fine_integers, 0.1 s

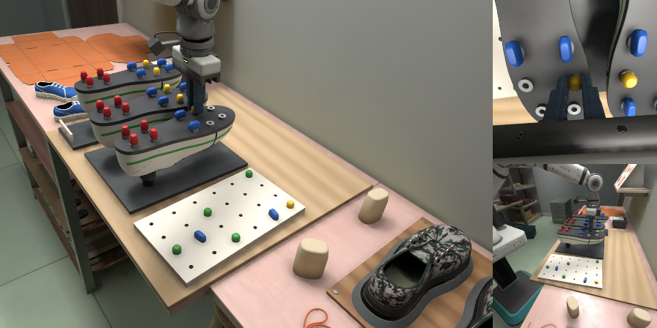R 627 334 163, 0 0 -100, -29 96 0, 15. Camera 407 -384 558, 36 72 -59, 92 -39 9
62668,33390,16301,-4545,31066,20,1466

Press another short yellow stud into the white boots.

62687,33396,16371,-4540,31073,22,2966
